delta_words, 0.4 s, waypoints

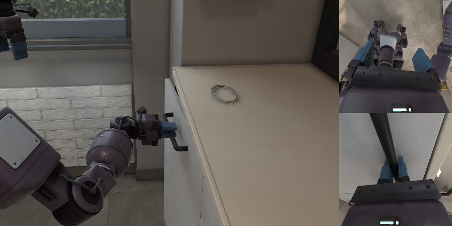R 18 584 964, 98 9 17, 9 -100 2, 16. L -459 309 944, 0 100 0, 78 0 -62, 94. Camera 1372, 1 47 88, 100 -1 0

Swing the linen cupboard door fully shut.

R right 26 down 1 away 7 cw 5 tipleft 1 close 15 L up 1
